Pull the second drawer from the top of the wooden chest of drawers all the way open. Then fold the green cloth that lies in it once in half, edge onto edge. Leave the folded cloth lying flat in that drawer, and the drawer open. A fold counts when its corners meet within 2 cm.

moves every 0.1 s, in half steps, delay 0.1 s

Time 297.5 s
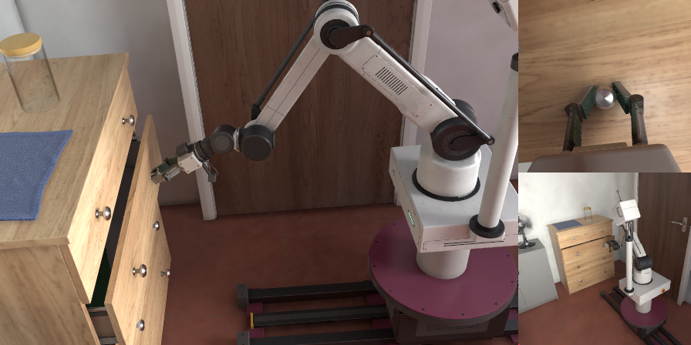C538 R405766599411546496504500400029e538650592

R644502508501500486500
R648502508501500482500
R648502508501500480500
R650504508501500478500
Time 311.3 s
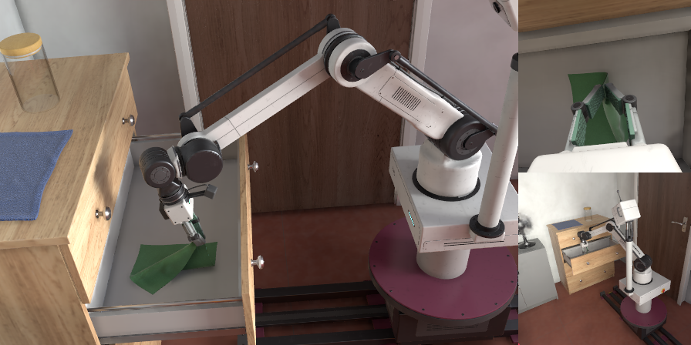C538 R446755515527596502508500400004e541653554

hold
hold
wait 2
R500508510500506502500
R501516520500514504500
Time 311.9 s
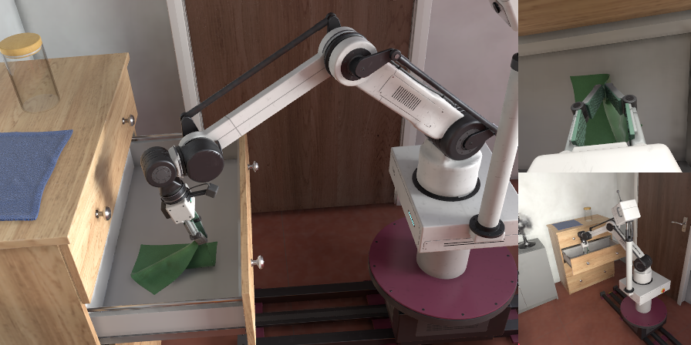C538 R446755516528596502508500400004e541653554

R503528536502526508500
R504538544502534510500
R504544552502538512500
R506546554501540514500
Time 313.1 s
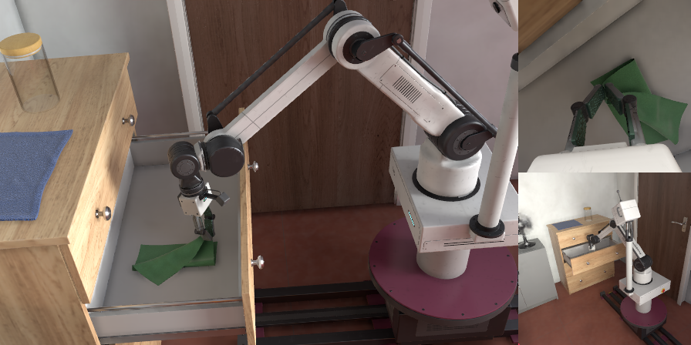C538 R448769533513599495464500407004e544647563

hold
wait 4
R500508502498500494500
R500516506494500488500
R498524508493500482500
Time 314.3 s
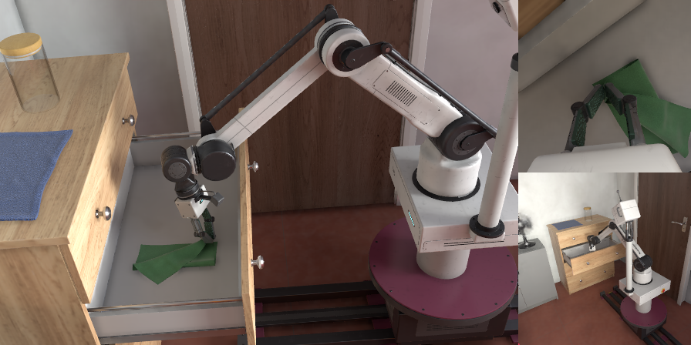C538 R448774535524597491463500407003e538652564

hold
hold
hold
R502498504
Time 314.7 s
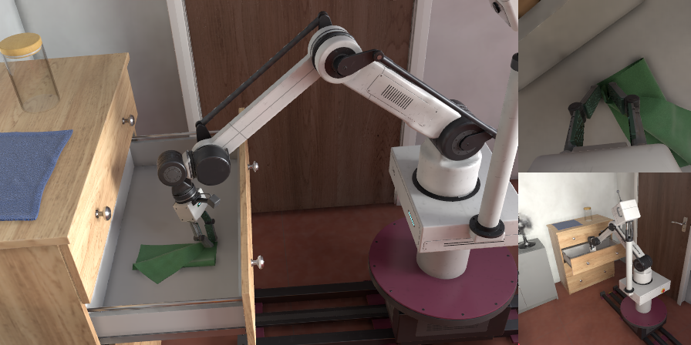C538 R448777536529595489463501407015e535656565

R504498510
R505496514
R505496516
R505496516
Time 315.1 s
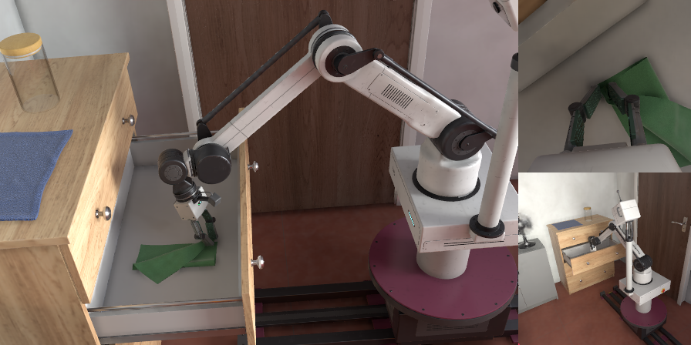C538 R448776538529595489463501407015e535656565

R505500514
R504508508
R502516504
R500516502
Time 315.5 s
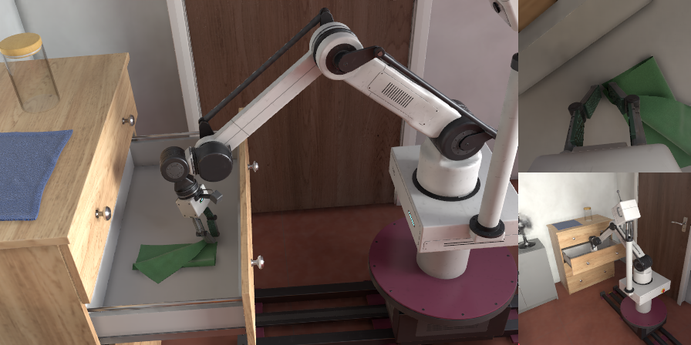C538 R449777540529595489464501407015e536655567

R500506500500500500507
R496482502
R490460500500498502510
R478448489500494506500
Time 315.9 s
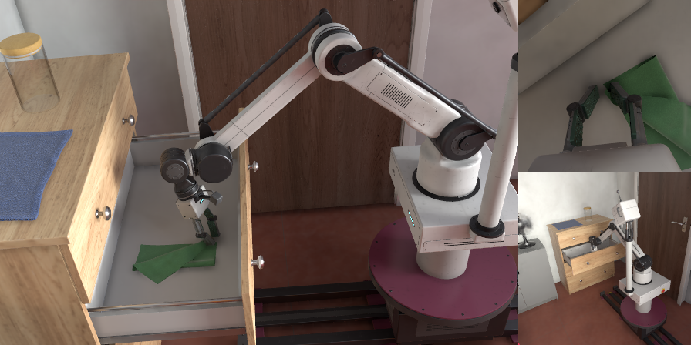C538 R449777540529595489464500407024e535655567

R467446475500486510500
R452456454501476516500
R440462438501468522503
R433468425501464526500
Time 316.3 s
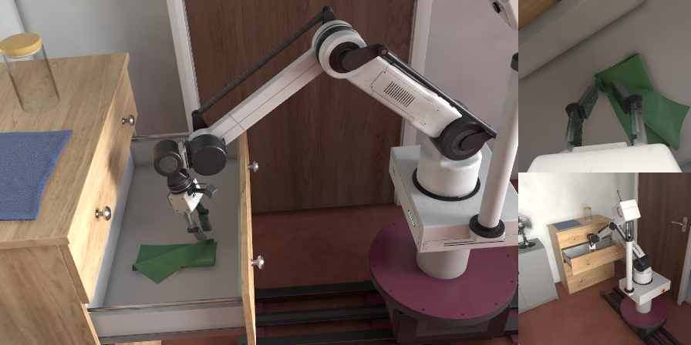C538 R444769537526596491470499405026e537653565

R429470421501462528500
R429472419501460528500
R427472419501460528500
R427474421501460530500
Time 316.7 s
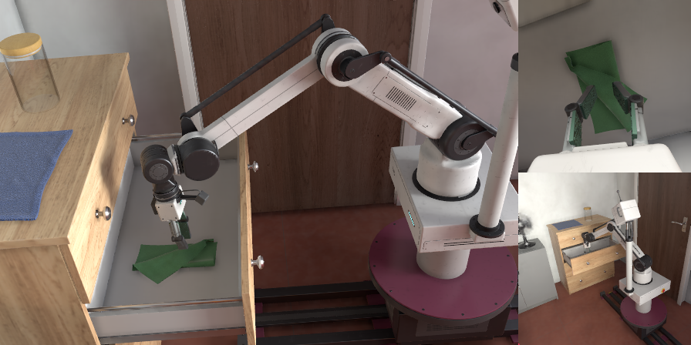C538 R431763522511599496494497400029e537655559

R427476421501462530500
R429478423501462528500
R435480425499464526500
R444482438499470522500
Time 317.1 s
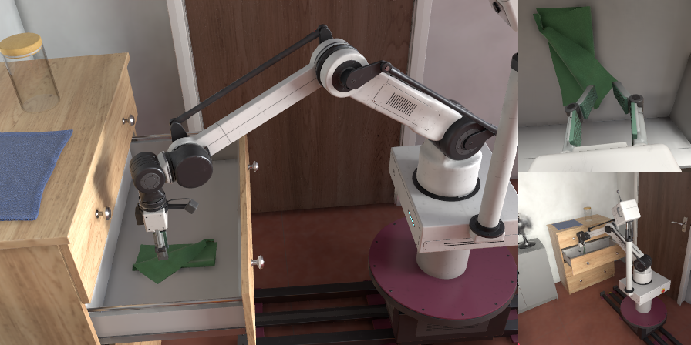C538 R420759509496600498516498401029e536659553

R458486454499478518500
R475492471500486512500
R488496488
hold
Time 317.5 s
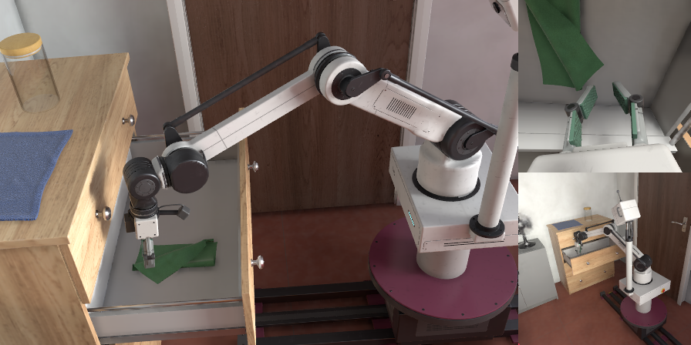C538 R413757502488599496529500404029e535662549

hold
hold
R504524504500502500500
R506550508500506500500
R509580514500508500500
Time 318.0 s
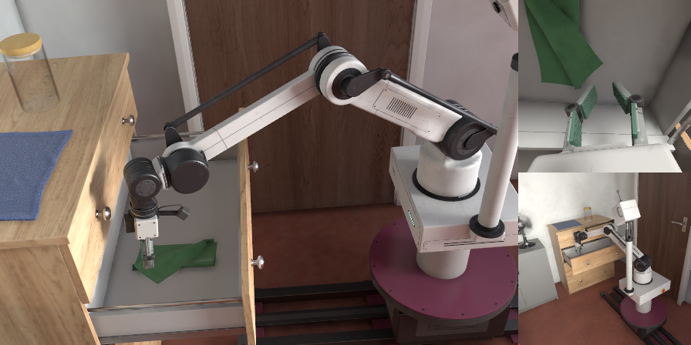C538 R413758502487599496529500404029e535662549

R511594516500510502500
R511588514
R508570510500506500500
R504554506
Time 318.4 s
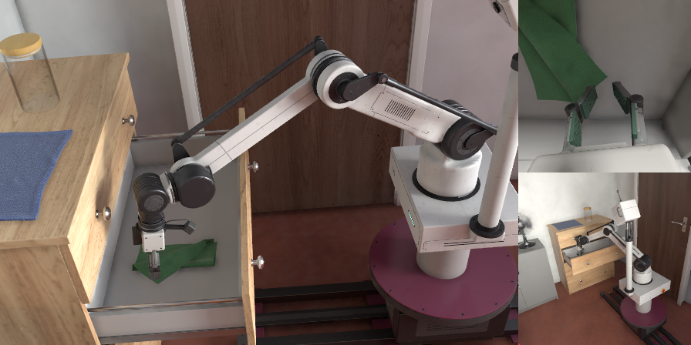C538 R414770504486599497525500403029e533664549

R502542502
R500528500
hold
hold
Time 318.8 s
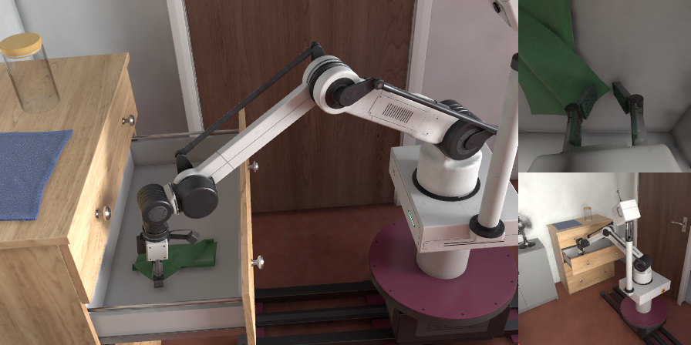C538 R415779505486599497523500403028e531667549

hold
R500508502
R500508504500500500495
R500508506
R498508510500500500490
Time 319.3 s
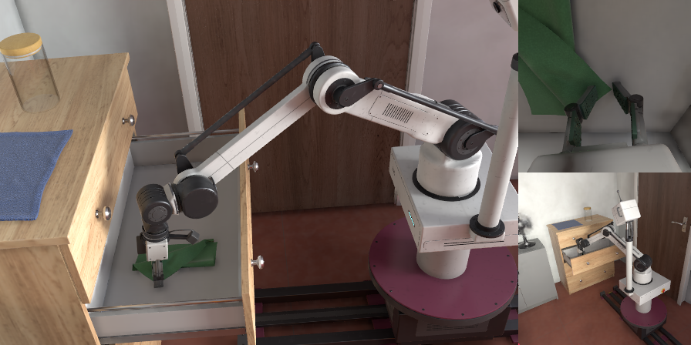C538 R415779505486599497523500403027e531667549

R498508510
R498508512500500500493
R498508512
R498506512500500500493
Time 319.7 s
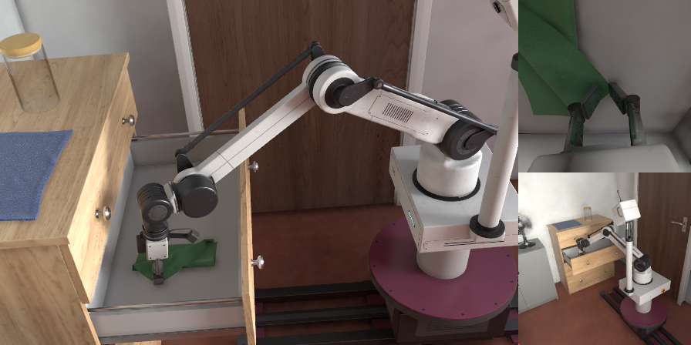C538 R415779506487599497523500403013e531667549

R496506510500500500493
R498506508
R498506504502500502495
hold
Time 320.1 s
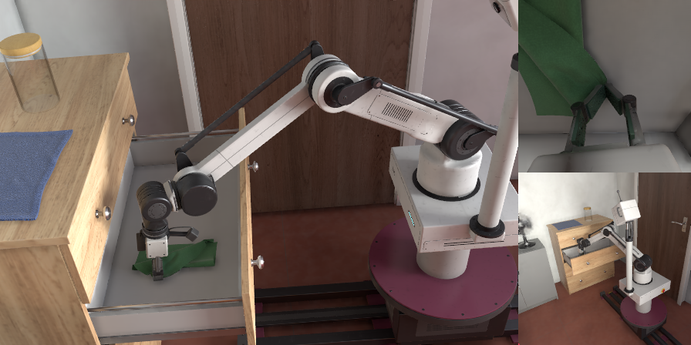C538 R415779508487599496523499403002e531667550

hold
hold
hold
R498490500
R498474498500498500517
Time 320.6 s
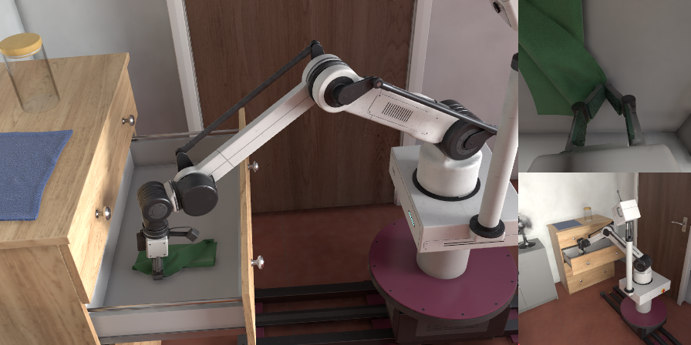C538 R415779508486599497523500403000e531667550

R496456488
R495448476500500500528
R491450470500500500500
R491458470
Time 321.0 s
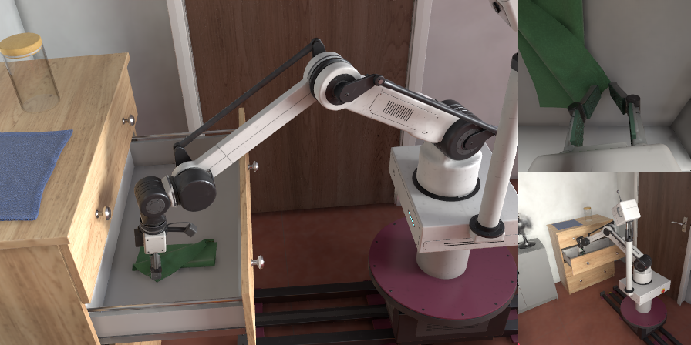C538 R414774507486599497523500403024e532665550

R495472480
hold
hold
R500498500
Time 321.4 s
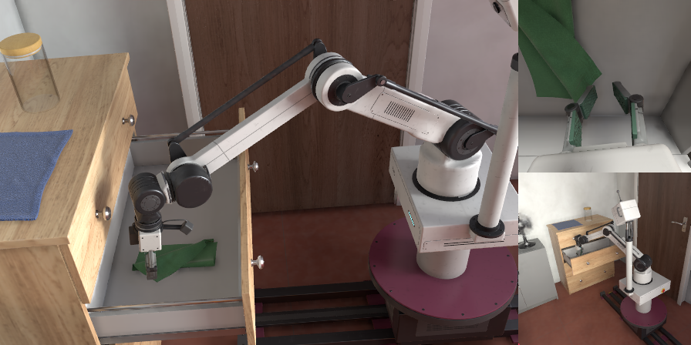C538 R413768503486599497523500403029e533665548

hold
hold
R500510506500508500500
R500520510500518498500
R499532516500528498500
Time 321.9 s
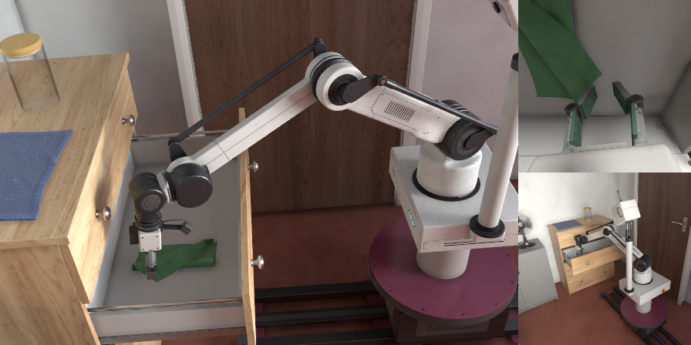C538 R413769503486599497521500402029e533665549

R499538518500532496500
R499538518500528498500
R499536514500520498500
R500534508
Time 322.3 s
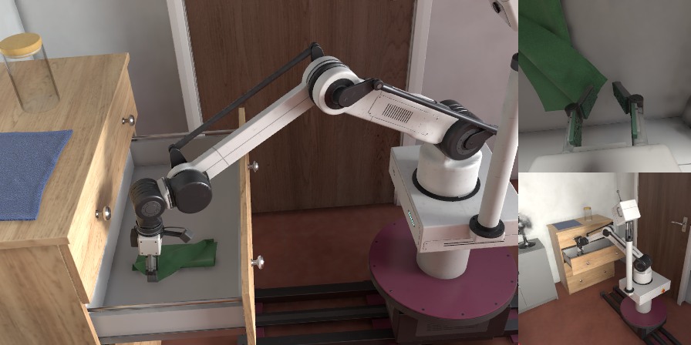C538 R413774506487599499505500400029e531668549

R500534504
R500524500
hold
R500508498
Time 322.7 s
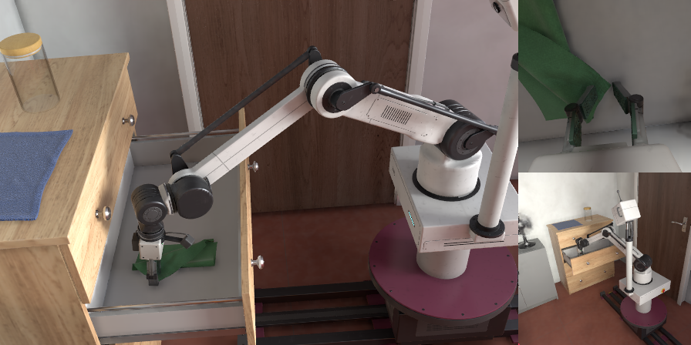C538 R413779507488599500502500400029e530670548

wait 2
R500508502
R500508504498500500495
R500508506
R500508510500500500488
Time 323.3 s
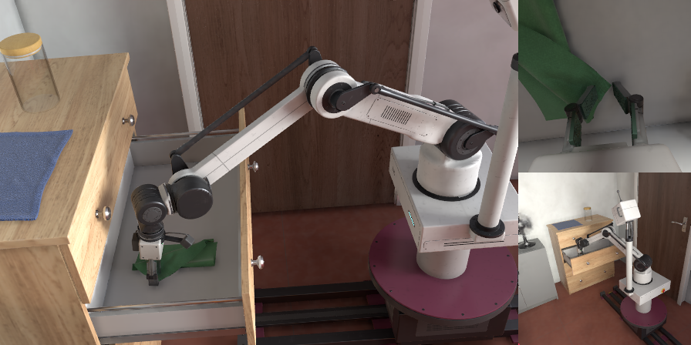C538 R413779507488599500502500400029e529670548

R500506510
R500506510500500500493
R500506512
R500506510500500500494
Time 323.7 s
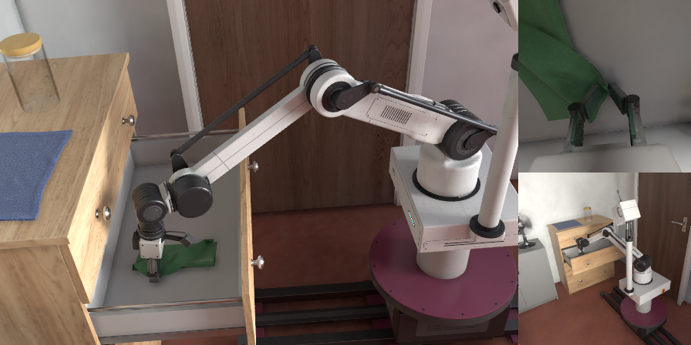C538 R413779508488599500502500400015e529670549

R500506510500500500494
hold
R500504504
hold
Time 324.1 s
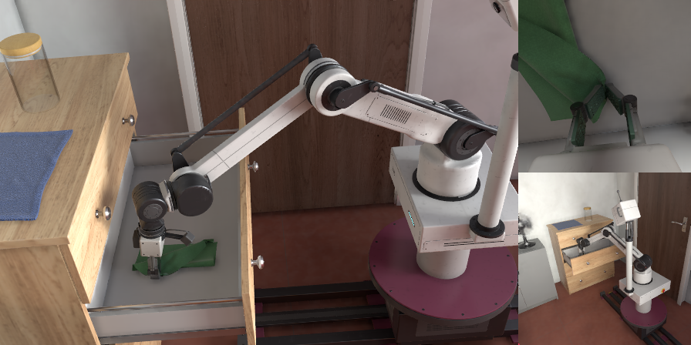C538 R413779510488599500501500400004e529669550

hold
R498504502
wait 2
R500494502
R500484502
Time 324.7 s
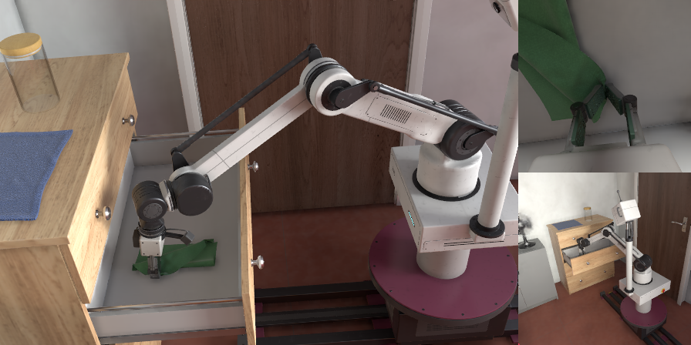C538 R413779510488599500501500400004e529669550

R498468506
R496454510500498504495
R491438520500496510500
R487424532499492516500
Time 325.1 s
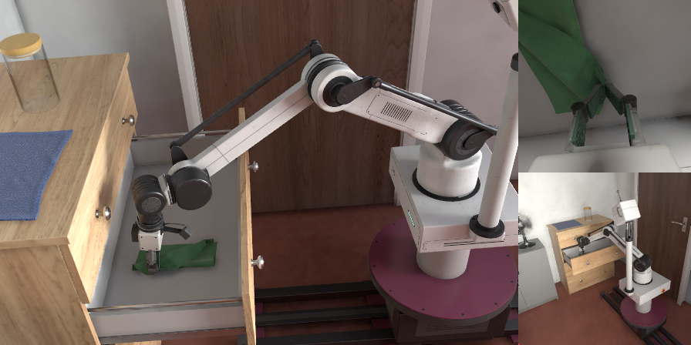C538 R412775511488599500502500400003e530667551

R482422545499484520500
R478428555497474522500
R478446559497468522500
R478464557497466520500
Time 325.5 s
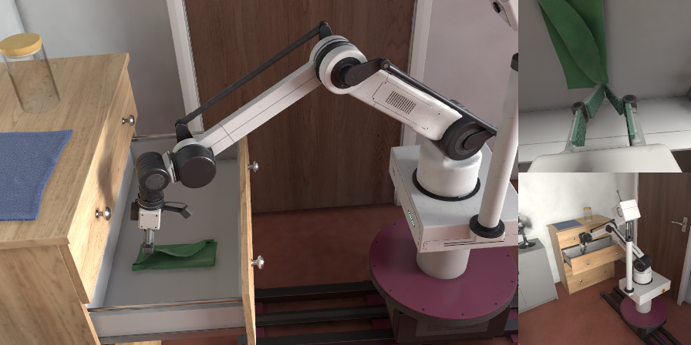C538 R409762519477597497512499401003e536658555

R480484547497472516500
R485496533498478512500
R491502520
R498502510500494504500
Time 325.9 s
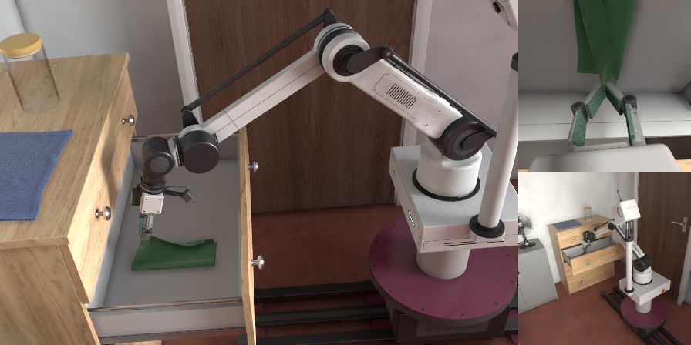C538 R406759526470595491526500403003e538653561

hold
hold
hold
hold
R498514504498492502500
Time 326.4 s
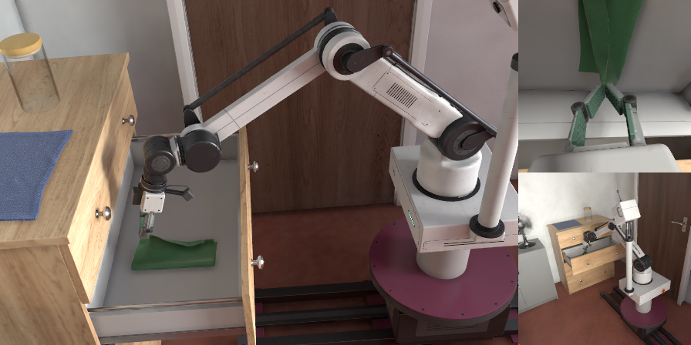C538 R406759527468594491529500404003e539653562

R496530512498484506500
R485550527496472512500
R478562541493466514500
R472564543494462512500
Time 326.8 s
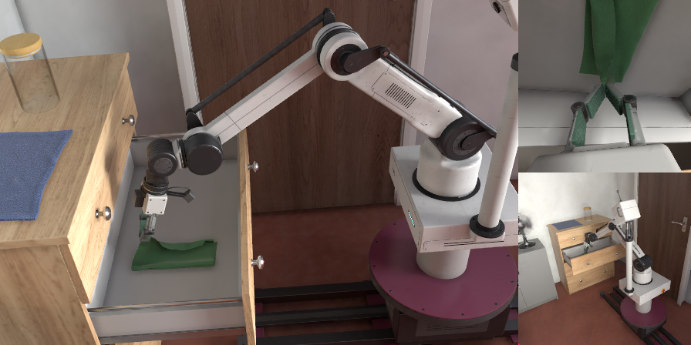C538 R405764529466593486538500407003e537653563

R472560539496466506500
R475552529500474502500
R479544523500484500512
R487530514
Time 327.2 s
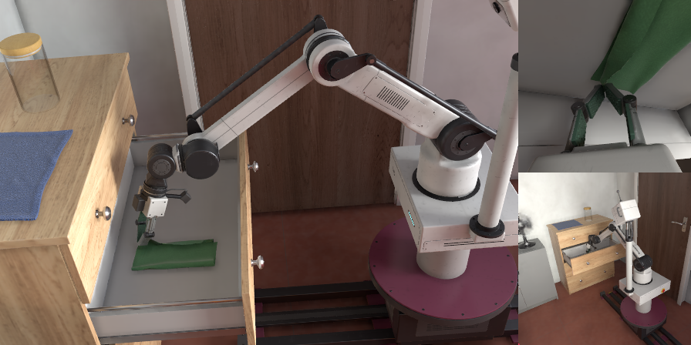C538 R400774536466591478554500416003e532659568

hold
R498504502
hold
R496500506
R494498510
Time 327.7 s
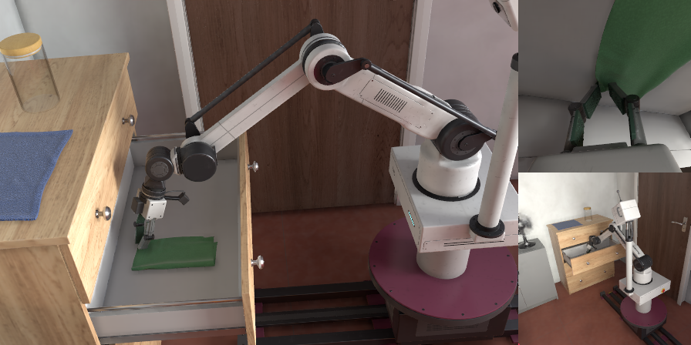C538 R399776537466591477556500417015e529662568

R491496514
R491496516
R491498514
R492502512
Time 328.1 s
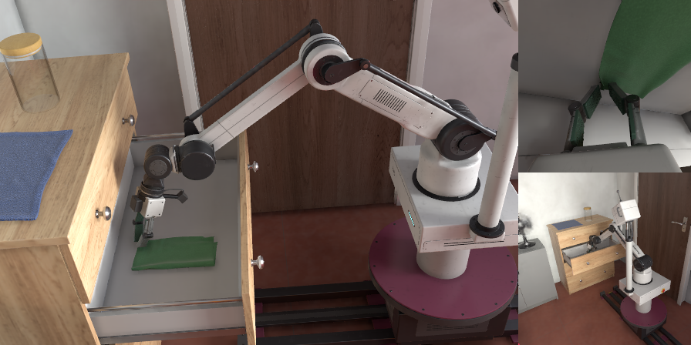C538 R398776539466591477556500417015e529663569

R494508508
R498516504
hold
R500506500500500500506
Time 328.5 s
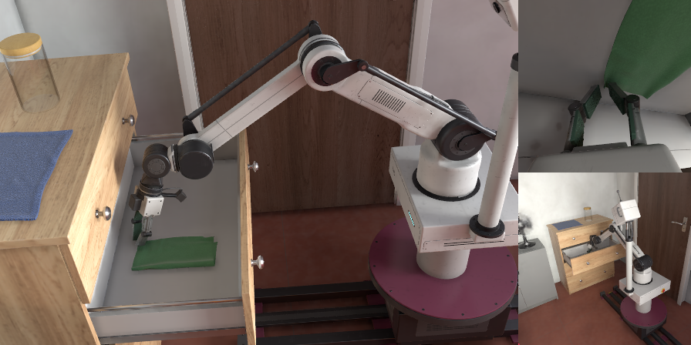C538 R397777540466591477556499417015e528664570

R504484502
R510464504502500500515
R524442505502504498500
R538430501502510494517
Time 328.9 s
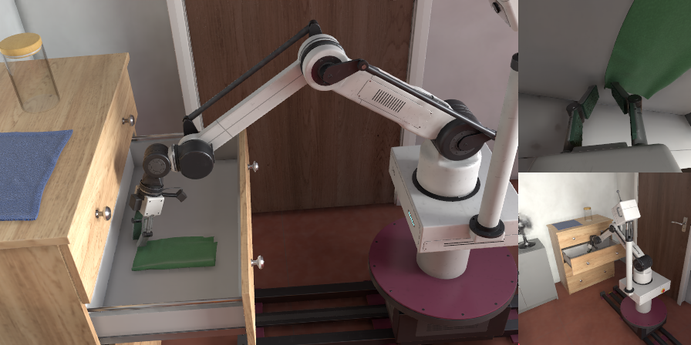C538 R397776541466591477556500417027e529663570

R558424496504516488500
R576420491505522482523
R588422489507528478500
R593426488507532476530
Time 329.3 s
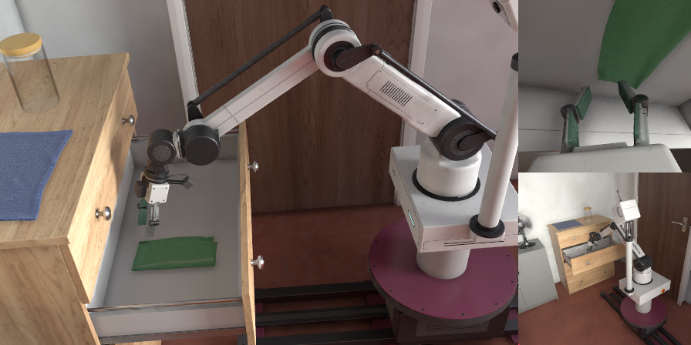C538 R406764540470593481549499413051e537653570

R593432486509534474500
R591438485509534474534
R591442485509534472500
R591444485509534472527
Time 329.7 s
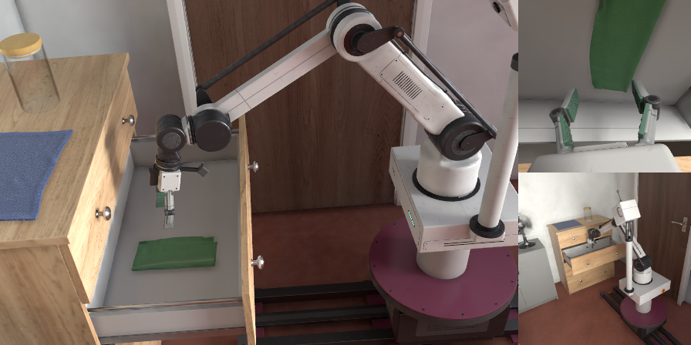C538 R421752538480597490532497405092e547643568

R587446485509534474500
R581450485507532476519
R566460489507526480500
R550470492505520484500
